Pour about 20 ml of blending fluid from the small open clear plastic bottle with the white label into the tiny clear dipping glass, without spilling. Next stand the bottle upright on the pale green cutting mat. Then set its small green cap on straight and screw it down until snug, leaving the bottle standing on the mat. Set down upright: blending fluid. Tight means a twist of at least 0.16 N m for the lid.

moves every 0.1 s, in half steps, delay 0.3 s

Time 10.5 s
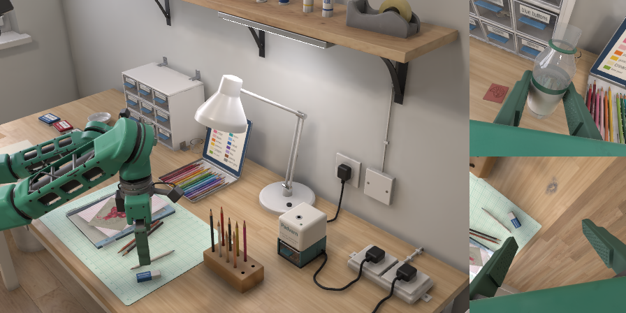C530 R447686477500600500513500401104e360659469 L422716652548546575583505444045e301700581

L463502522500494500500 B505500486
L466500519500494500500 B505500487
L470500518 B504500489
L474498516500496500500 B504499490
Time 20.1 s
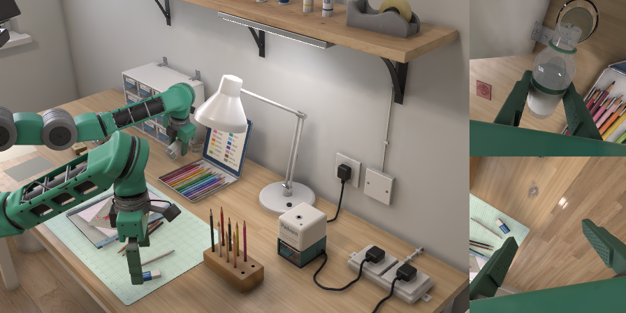C530 R446686464500600500503500400104e359659465 L442732660486595529574529440045e364679604

L496490495479500521500
L497486497481500518500
L497488497486500515500
L498492499490500509500
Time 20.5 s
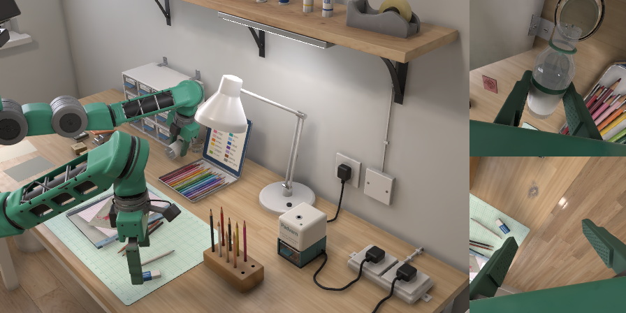C530 R446686464500600500503500400104e359659465 L441732659473595516570531435045e372671608

L499494498494500506500
L499496498495500504500
hold
L501500502
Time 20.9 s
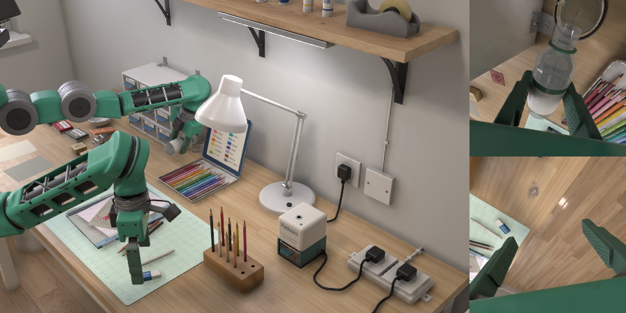C530 R447686464500600500503500400104e359659465 L441730659464593507567531433045e379661613

L500508500506500494500
L502512501515500487500
L502514501519500482500
L503514503519500480500
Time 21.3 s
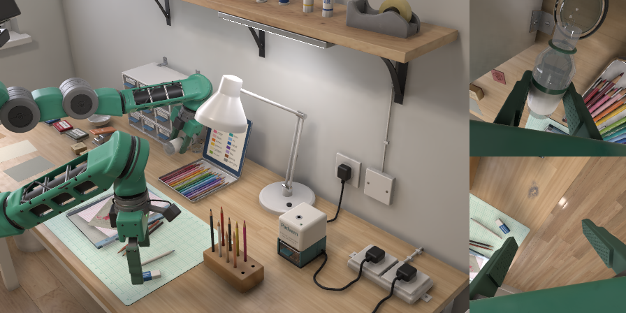C530 R447686464500600500503500400104e359659465 L441730659463593506567531432045e380659614

L504508505519500480500
L504502505521500479500
Re500498500 L506496505521500479500e458552473
L506494505519500482500
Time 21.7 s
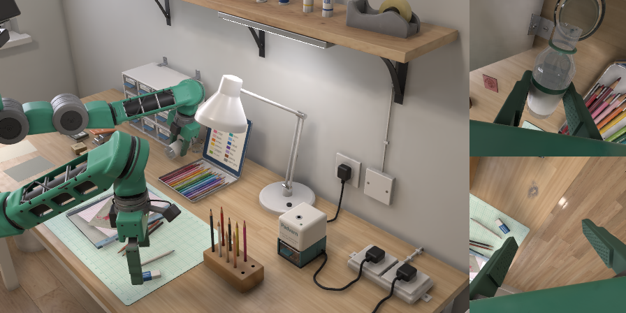C530 R446686464500600500503500400104e359659465 L442733659475595518571530436045e373669609

L506494505513500488500
L503496503
hold
hold
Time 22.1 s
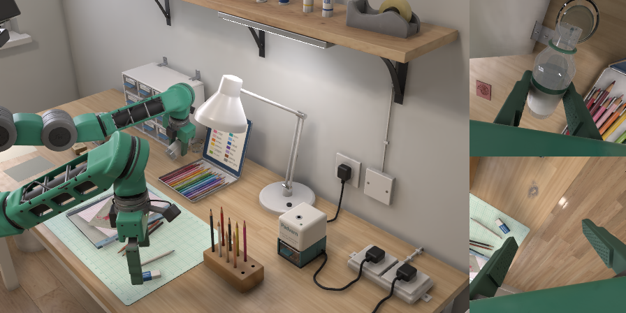C530 R446686464500600500503500400104e359658465 L442732660488594531575529440045e364679604

hold
hold
hold
hold
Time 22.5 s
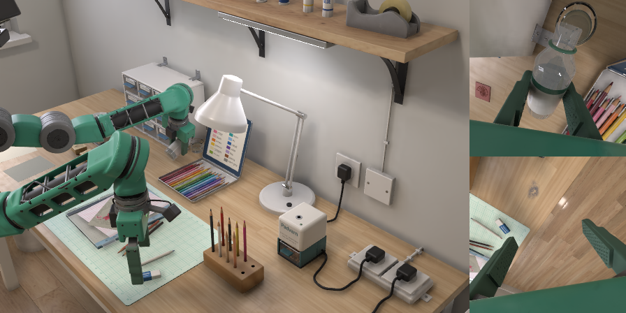C530 R446686464500600500503500400104e359658465 L443732660489594532575529441045e363681603

hold
hold
hold
hold
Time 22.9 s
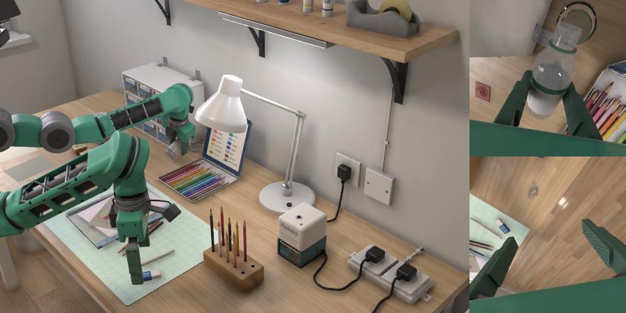C530 R446686464500600500503500400104e359659465 L443732660489594532575529441045e363681603

hold
L499492496505500494500
L498486494513500488500
L495482489519502482500
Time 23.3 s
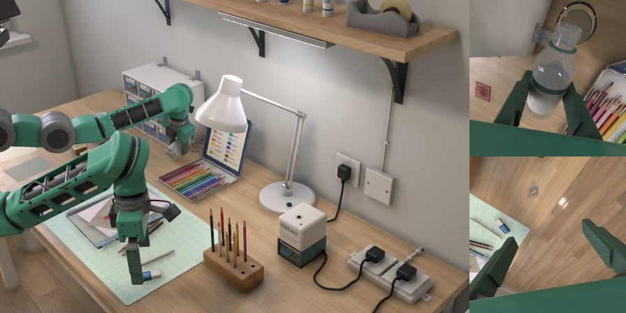C530 R446686464500600500503500400104e359659465 L443732660489594532575529441045e363681603

L493478485524502476500
L495474476525502473500
L498474467525502473500
L503478443522504475500
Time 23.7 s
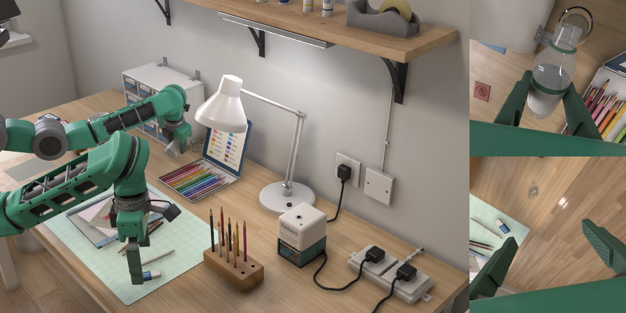C530 R447686464500600500503500400104e359658465 L442729659498591541577527443045e358685600

L509482420518506476500
L514486402516508476500
L517486397516510478500
L514486395516510478500
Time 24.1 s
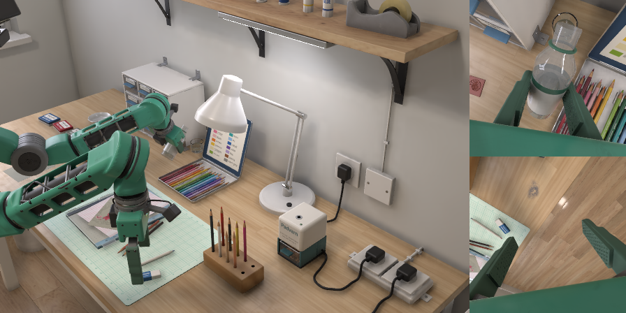C530 R447686464500600500503500400104e359658465 L442724650516582555581522445045e345692592

L514486395516510478500
L514488395516510478500
L516486395516510476500
L514486395514510477500
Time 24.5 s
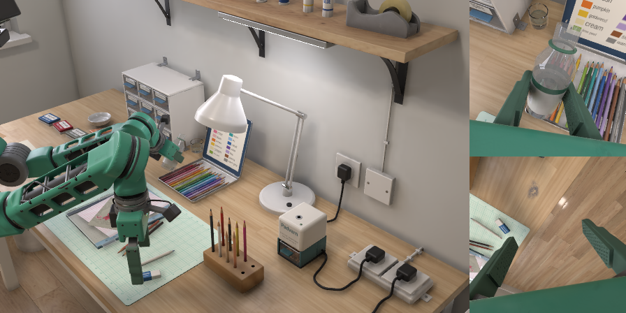C530 R447686464500600500503500400104e359658465 L445721629532571562580515442045e334697585

L514484393514510477500
L514484395514508479500
L514484395516508478500
L514484395516510478500
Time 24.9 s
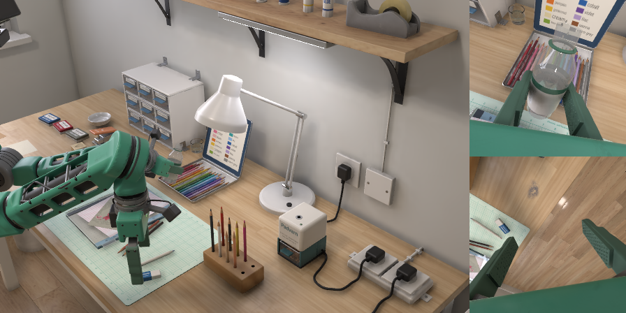C530 R446686464500600500503500400104e359658465 L448718608547558567578509438045e327699582

L514484393516510478500
L513482392516510476500
L512484396514510479500
L510494403513508481500
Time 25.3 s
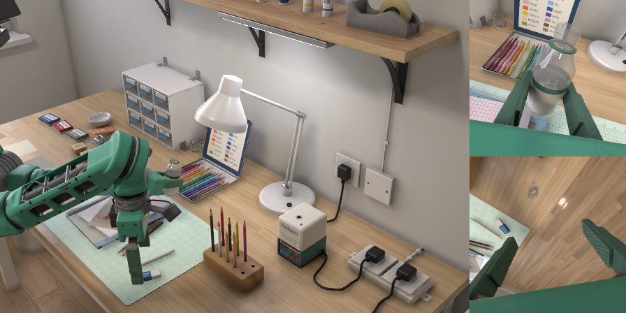C530 R446686464500600500503500400104e359658465 L451715586559542569575505434045e327700579

L509504414510506484500
L508522429507506489500
L506536444
L503546455
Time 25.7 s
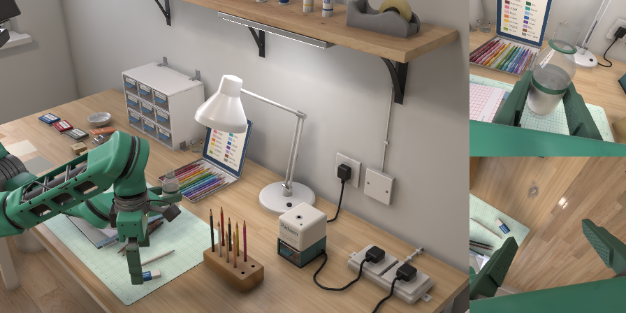C530 R446686464500600500503500400104e359658465 L453712566568526569571501430045e330700574

L503546461
L502542472
L500534487500500500500
L501524496
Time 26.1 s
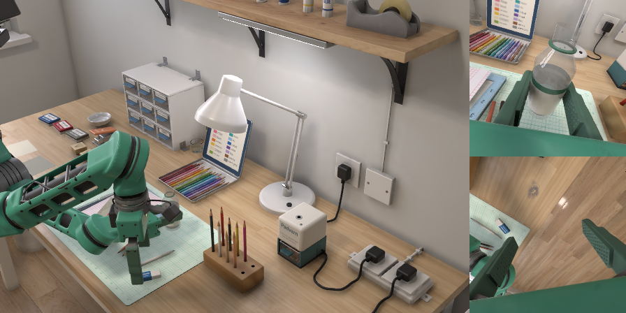C530 R446686464500600500503500400104e359659465 L454720554570522568570500428045e335700569

L500518500
hold
L500504500
hold
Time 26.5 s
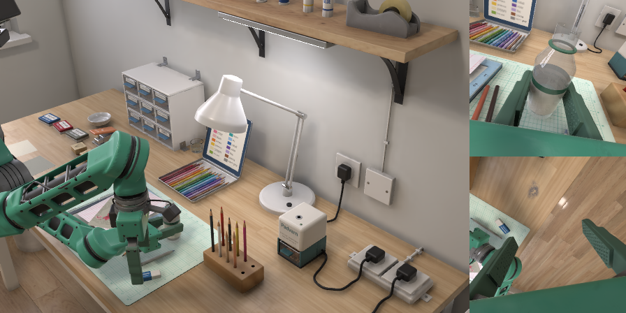C530 R446686464500600500503500400104e359659465 L454726552570522568570500429045e337700567

hold
L500500500500500500519
hold
hold
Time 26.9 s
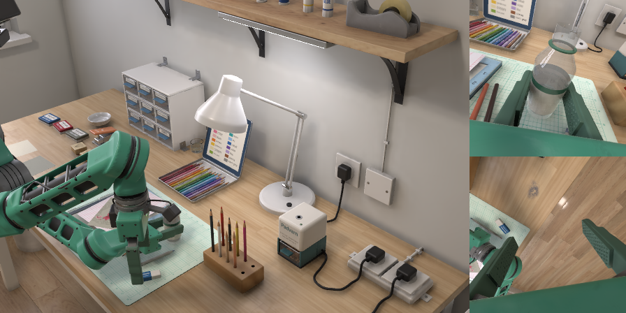C530 R447686464500600500503500400104e359658465 L454727552570522568570500428045e337700567

hold
hold
hold
hold
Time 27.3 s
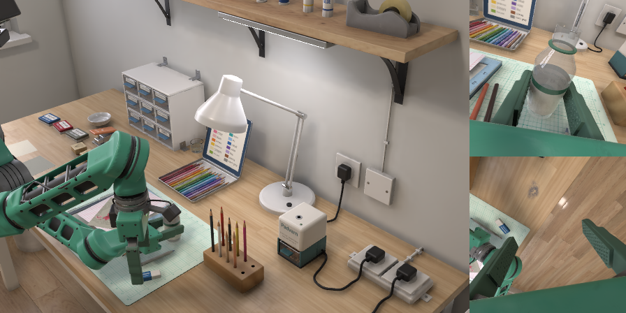C530 R446686464500600500503500400104e359659465 L454727552570522568570500428047e337700567

hold
L494498494
L482494482
R499502502499496498466 L465488469497498503500
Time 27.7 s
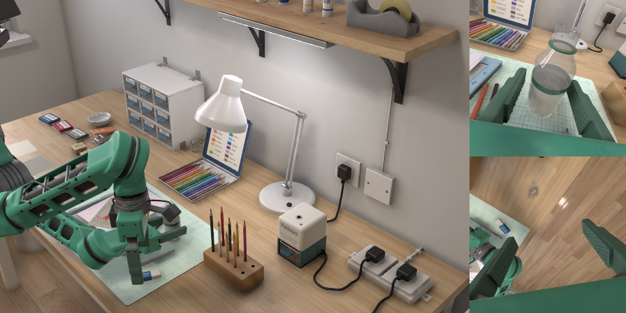C530 R446686464500600500503500400104e359658465 L454727552570522568570500428064e337700567

R498504509498488494500 L451480454494494506500
R497508518495480489500 L443474450488492508500
R497512526493472483500 L441472457482488510500
R497514530492468481500 L448478480473484508500
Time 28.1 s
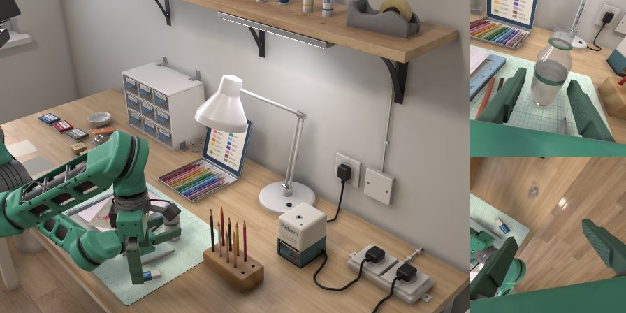C530 R446686465501600500505500400104e359659465 L449725547569524568570500429064e336700567

R495514533492464481500 L458486506468484504500
R497512532492464480500 L466494525466482498500
R495514533494466479500 L469498535465482496500
R495514533494466481500 L471498536465482494500
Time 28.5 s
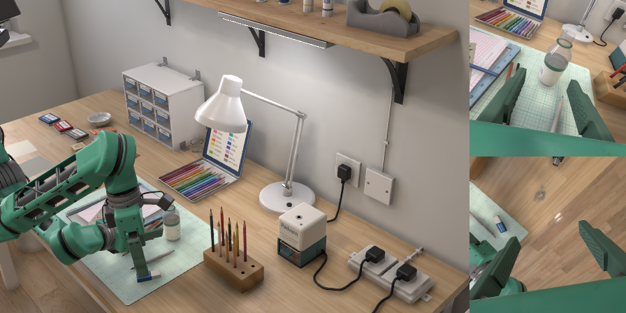C530 R446689470513599496525493403089e354666467 L438720540561538569576494436064e334699565

R495512533492464481500 L471498536463482495500
R496512535492464481500 L471498534463482495500
R496512535492466480500 L471498534465484494500
R495512533492466480500 L471498534465484494500
